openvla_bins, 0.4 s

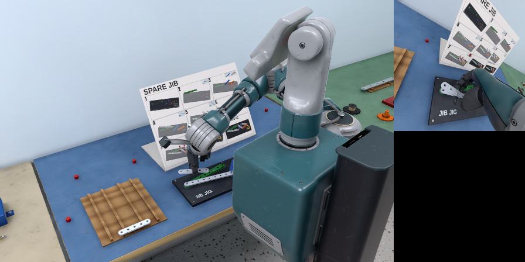R -8 123 1183, 1 85 53, -9 -53 84, 14, tips 15 32 124, 24 61 125, 7 61 125, -10 41 59, -21 41 53. Base. Camera 1615, -2 -85 -53

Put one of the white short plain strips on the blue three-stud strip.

190 103 166 128 160 148 0 128 128 128 128 128 128 128 128 128 128 128 128 128 128 128 128 128 128
